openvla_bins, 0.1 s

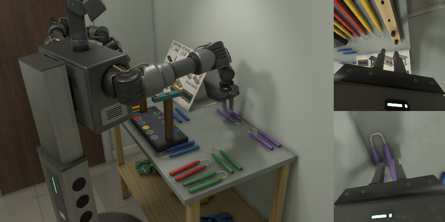R 308 -9 1731, 15 84 52, -88 36 -31, 28. L -204 -215 2032, 55 76 35, 10 -48 87, 23. Base. Camera 904, -4 -87 -48

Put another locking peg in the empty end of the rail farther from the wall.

128 128 128 128 128 128 65 128 133 131 128 128 128 54 128 128 128
